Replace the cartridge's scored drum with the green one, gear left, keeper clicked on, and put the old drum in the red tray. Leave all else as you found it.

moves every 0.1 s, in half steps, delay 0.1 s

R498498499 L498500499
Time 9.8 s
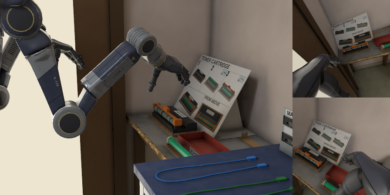C515 R516575573493589544587483547096t515488623i521606624m504606625r487607622l472604602e445587518 L423576640526595484418514445096t515512623i521394624m504394625r487393622l472396602e361592597

B504500496
B514500486
B527500474
B538499463
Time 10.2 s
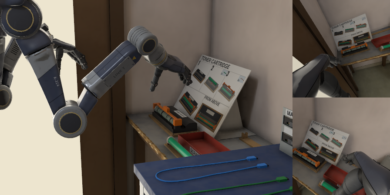C515 R519574571495589544588483545096t515488623i521606624m504606625r487607622l472604602e447587518 L428575640526595484416514447096t515512623i521394624m504394625r487393622l472396602e364592599

B545498455
B548498452
B547499453
B541499459
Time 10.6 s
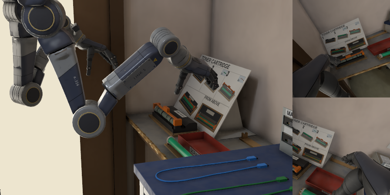C515 R541575561500590544593484532096t515488623i521606624m504606625r487607622l472604602e459587518 L460576643523595480410513459096t515512623i521394624m504394625r487393622l472396602e387592609

B532499468
B520499480
B507500492
hold
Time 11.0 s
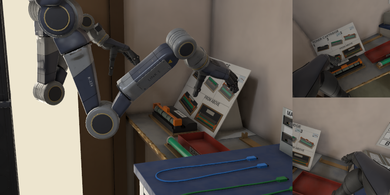C515 R552575553504589544596484524096t515488623i521606624m504606625r487607622l472604602e468587517 L479576641521595478406513467096t515512623i521394624m504394625r487393622l472396602e406592614

hold
hold
hold
hold
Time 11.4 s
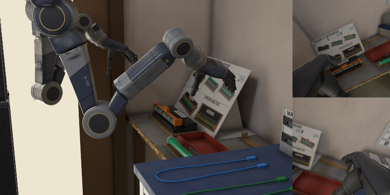C515 R550575553504589544596483524096t515488623i521606624m504606625r487607622l472604602e468587517 L476576641522595478407514467096t515512623i521394624m504394625r487393622l472396602e406592614

hold
hold
hold
L496498499
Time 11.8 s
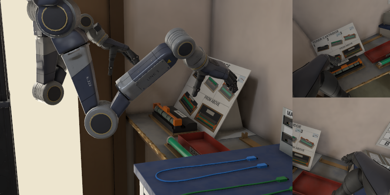C515 R551575553504589544596483524096t515488623i521606624m504606625r487607622l472604602e468587517 L477576641521595478406513467096t515512623i521394624m504394625r487393622l472396602e406592615

R497500504500500498500t500503501i500497501m500496500r500496500l500497502 L502502500t500496501i500504501m500505500r500505500l500503502
R496504513501498494500t500512503i500494502 L509508504503500496500t500493502m500502500
R491510527500498488500t500503501i500497501 L519518509506500491500t500480504i500510503m500506501r500506500l500504502
R486518546502496478500t500509500i500490500m500490500r500491500l500493503 L536530517511498486500t500491500i500508500m500506500r500506500l500504502
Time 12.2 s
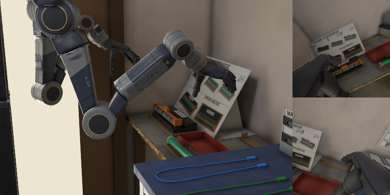C515 R551576555507589545595480525093t515494625i521602626m504603625r488603622l472602604e467588517 L479577642523595479407516468095t515507624i521398625m504397625r488398622l472398604e406592614

R480524564504494468500t500509499i500491500m500488500r500488500l501491504 L551544521516496481500t500492499i500511500m500512500r500512500l501508504
R477530573502494466500i500491499m500488500r500488500 L562556526520496477500t500498498m500511499r500512500l500506503
R476534577502494466500t500509499i500491499m500488500r500488500l500492503 L568562531521496475500t500493499i500508499m500512500r500512500l500507503
R478536577500494465500t500513500i500489500m500488500r500488500l500490502 L572562531521496473500t500488500i500510500m500512500r500512500l500509502
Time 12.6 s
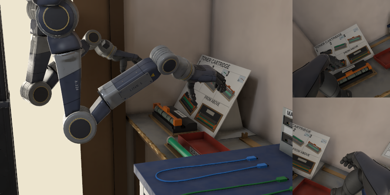C515 R547581570525585547587459529072t515504624i521591625m504590625r488590622l473593608e452591518 L492588648537593491411533469071t515496624i521410626m504409625r488410622l472406607e397590608

R480538576500492465500t500507500i500488500m500489500r500489500 L574562530521496473500t500488500i500511500m500512500r500512500l500511501
R480538576502492466500t500505500i500495500m500495500r500495500l500495500 L566558526519496475500t500489500i500512500m500512500r500512500l500513500
R481538574502492466500t500503500i500495500m500496500r500497500l500496500 L557548523516496479500t500491500i500511500m500511500r500505500l500512500
R481532570502490466500t500503500m500498500l500496500 L538534517513496484500t500493499i500505499m500502499r500504500l500507500
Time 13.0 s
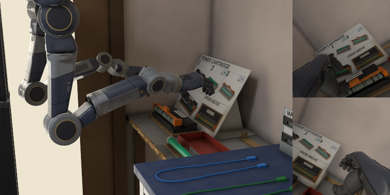C515 R544590587543576549571438533051t515513624i521579625m504579625r488579622l472583609e440592516 L508601654553585505419552473043t515482624i521424626m504424625r488425622l472420609e395590607

R483528560504488468500t500502500i500498500m500499500 L523520510508498489500t502478494i500512497m500506498r500503500l500505500
R486520542503492474500t500511499i500494499m500497499r500499500 L509508506t500501500i500501500m500501500
R493514525501496484500t500501500i500499500m500499500 L502500502502498498500t501489498i500508499m500505500r500502500
R496506513501498492500i500501500m500501500 Lt499509502i500496501m500500501
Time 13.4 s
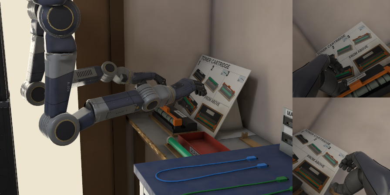C515 R541595598554566553555425537045t515517624i521576625m504577625r488578622l472580609e439592515 L513605657558581510423558474021t516468622i521433624m504429624r488428622l472427609e396590609

Rm500501500 L498498498500500498500
Rt500498500m500501500 Lt499508502
hold
hold
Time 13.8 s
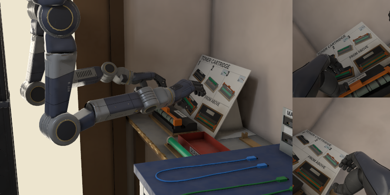C515 R541596600555564554553423537046t515516624i521577625m504577625r488577622l472580609e439592515 L513605657559580510423559474032t515477625i521430625m504430625r488429622l472427609e396590609

hold
L498498498
R498496498
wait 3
L503502496499500506500
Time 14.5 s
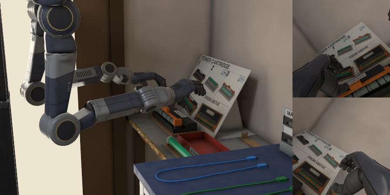C515 R541596600556564554552423537046t515516624i521577625m504577625r488577622l472580609e439592515 L513605657559580510423559474032t515477625i521430625m504430625r488429622l472427609e396590609

L509508496496500511500t500498499i500498500r500501500l500501500
L519516493492500519500t500499500i500501501m500501501
L526522491491502527500t500499500m500502500r500502500
L526524492490500531500t500495500i500502500m500501500r500501500
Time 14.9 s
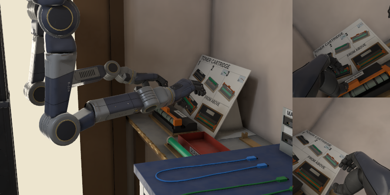C515 R541596600556564554553423537046t515516624i521577625m504577625r488577622l472580609e439592515 L515607656551585508419551473032t515476624i521429625m504430625r488430622l472428609e400591611

L521526494491500529500t500499500
L516534493495500517500i500501500
L509540494
L501534496
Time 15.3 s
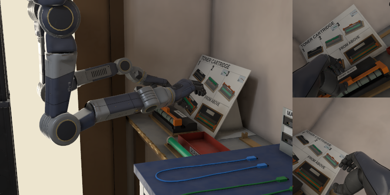C515 R541596600555564554553423537046t515516624i521577625m504577625r488577622l472580609e439592515 L520613654535594502411534471028t515474624i521431625m504431625r488431622l472428609e409592618

L498524498
L498512500
hold
hold
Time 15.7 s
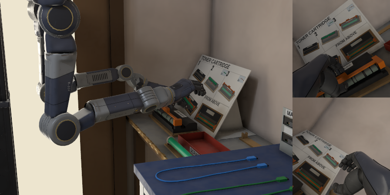C515 R541596600555564554553423537046t515516624i521577625m504577625r488577622l472580609e439592515 L520620654534594502410533470029t515475624i521431626m504431625r488431622l472428609e408592617

Lt500496500i500505500m500504500r500504500l501505500
Lt500495500i500506500m500505500r500505500
Li500506500m500505500r500505500l500505500
Lt500496500i500506500m500505500r500505500l500505500
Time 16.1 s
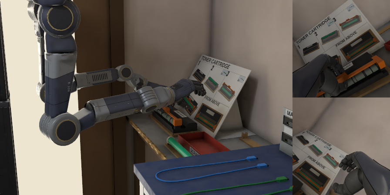C515 R541596600555564554553423537046t515516624i521577625m504577625r488577622l472580609e439592515 L520620654534594502410533470021t515471624i521436626m504435625r488434622l473432609e408592617

Lt500496500i500506500m500505500r500505500l500505500
Lt500496500i500507500m500505500r500505500l500505500
Lt500496500i500501499m500505500r500505500l500505500
Lt500496500m500501500r500500499l500505500
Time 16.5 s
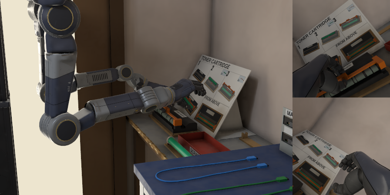C515 R541596600555564554553423537046t515516624i521577625m504577625r488577622l472580609e439592515 L520620654534594502410533470013t515467624i521440627m504439626r488439622l472437609e408592617

Lt500498500r500499500l500505500
Lt501494498i500509498m500503498r500502499l500506500
Lt501488496i499513497m500506498r500502499
Lt502484494i499516496m500508497r500504499
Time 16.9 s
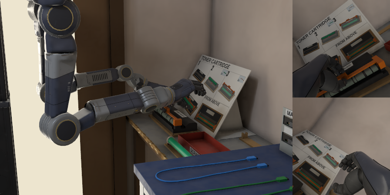C515 R541596600555564554553423537046t515516624i521577625m504577625r488577622l472580609e439592515 L520620654534594502410533470009t515464624i521440626m504440626r487439622l472445609e408592617

Lm500507497
Lt502484494
Lr501503499
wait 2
L496492497
L496484497
L496476497
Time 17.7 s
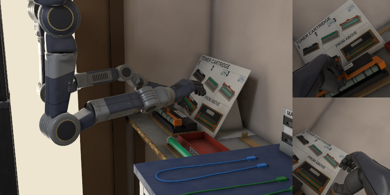C515 R541596600555564554553423537046t515516624i521577625m504577625r488577622l472580609e439592515 L520620654534594502410533470008t515464624i521441627m504441626r488440622l472446609e408592617

L496462497
L496444499
R496500499 L500436500
R497504506498500502500 L502438502501500496500
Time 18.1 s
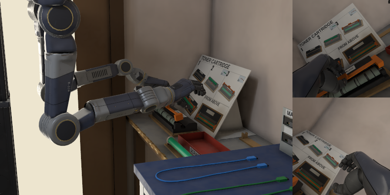C515 R541595600556564554552423537046t515516624i521577625m504577625r488577622l472580609e439592515 L520614654534594502410533470007t516464624i521443626m504442625r488442621l472446609e409592618

R494504509497502504500 L500446502504500491500
R490502510499504506500 L498446500504500489500t501483494
R486502512499504506500 L496448499504500489500
R485506516497504506500 L496456499504500491500
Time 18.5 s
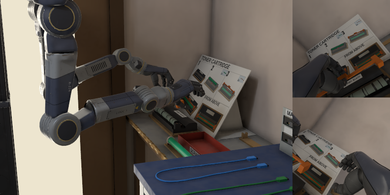C515 R540597601555565553554425537046t515516624i521577625m504577625r488577622l472580609e439592515 L521601654538592504412537471007t516464624i521443626m504442625r488442621l472446609e410592619

R485506518497506508500 L498464500501500492500
R484506519497508508500 L500464500501500492500
R484504519497508506500 L500466502503500492500
R484506519497506508500 L498464502503500492500
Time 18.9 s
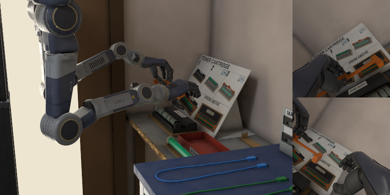C515 R536598606553570549560429537046t515516624i521577625m504577625r488577622l472580609e440592515 L521591654545589506415545472007t516464624i521443626m504442625r488442621l472446609e411592619

R479508525494506509500 L498458500504500491500
R465516545491512517500 L498434502504500487500
R454522563490518523500 L498410502506500481500
R452524573487520524500e544494559 L497400504506500479500
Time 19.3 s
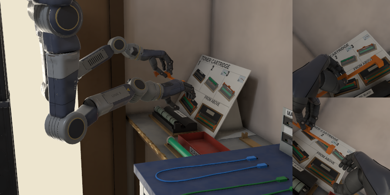C515 R531601612549576542568436536046t515516624i521577625m504577625r488577622l472580609e444592517 L521580655552585508419552473007t516464624i521443626m504442625r488442621l472446609e412592620

R458528576487520526500t500501500r500499500l500499500 L499398504506500477500
R465530579487516528500t500506500i500497500m500499500 L499400504508500477500t500483494i499513495m501504499r499500500
R475530581487512528500t500504500i500496500m500497500r500497500l500497500 L498402502508500479500
R482532586489506528500t501509499i500495500r500497500l500497500 L498408502506500481500
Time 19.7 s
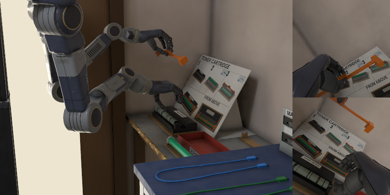C515 R522608629538588528584454530044t515518624i521577625m504577625r488577622l472579609e454589533 L521557656566574513429566476007t515464624i521443626m504442625r488442621l472446609e418591623

R490536590488500530500t501520495i500490498m500494499r500496500l500496500 L498420500505500483500
R499534585491498529500t500502500i500499500m500499500l500497500 L498444500504500487500
R503528574493500525500t500507499i500495500m500497500r500497500l500497500 L498466498503500492500
R503518549495500517500t499490503i500503501m500499501 L498484498
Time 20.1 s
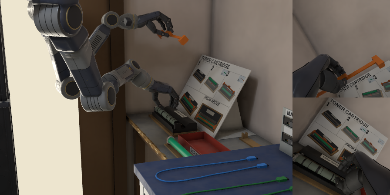C515 R519616648518597519592476530022t516533622i521568624m504572625r488573622l472575609e463579554 L522540657574565515438576479007t515464624i521443626m504442625r487441621l472446609e425589628

R501508527498498510500r500499500
R501504508
R500500500t500497500
R500498498500500500500
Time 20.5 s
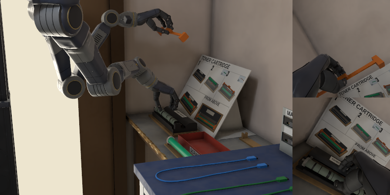C515 R520620656509598516594486531032t515524625i521571625m504571626r488571622l472573609e465571564 L522538657575564516439576480007t515464624i521443626m504442625r487441621l472446609e426589628

hold
hold
R499506496
R501514496
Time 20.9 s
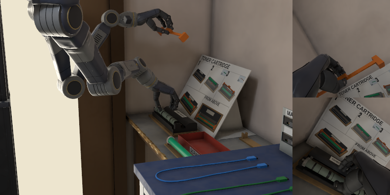C515 R520620656509598516594486531033t515523624i521571625m504571626r488571622l472573609e465571564 L522538657575564516439576480007t515464624i521443626m504442625r487441621l472446609e426589628

R501524496 L499498496
R500524498
R498522498
R498516500
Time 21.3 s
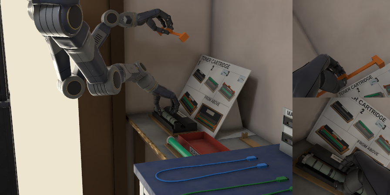C515 R520624656509598516594486531033t515523624i521571625m504571626r488571622l472573609e466570564 L522538657575564516439576480007t515464624i521443626m504442625r487441621l472446609e426589628

R498508498
hold
R499500496
Rt500504500i500496500m500495500r500495500l500496500
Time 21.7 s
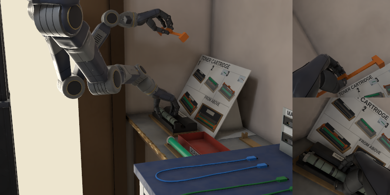C515 R520627656509598516594486531033t515523624i521571625m504571626r488571622l472573609e466570565 L522538657575564516439576480007t515464624i521443626m504442625r487441621l472446609e426589628

Rt500505500l500495500
R498498498i500496500m500494500r500495500l500495500
Rt500504500i500495500m500494500r500495500l500495500
Rt500504500m500499500r500495500l500494500
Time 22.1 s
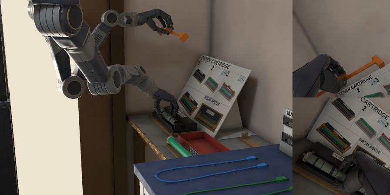C515 R520627656509598516594486531026t515526624i521568625m504567626r488567622l472569609e466570565 L522538657575564516439576480007t515464624i521443626m504442625r487441621l472446609e426589628

Rt500504500i500495500r500499500l500494500
Rt500501500i500499500m500497499r500498499l500495500
Rt501505498i500498499m500495498
Rt501508497i500496498
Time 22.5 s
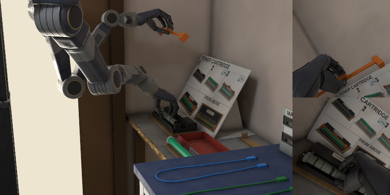C515 R520627656509598516594486531021t515529625i521565626m504565626r488565622l472562609e466570565 L522538657575564516439576480007t515464624i521443626m504442625r487441621l472446609e426589628

Rt501508498
Ri500495499m500495499
R496496497l500499500
R496486497
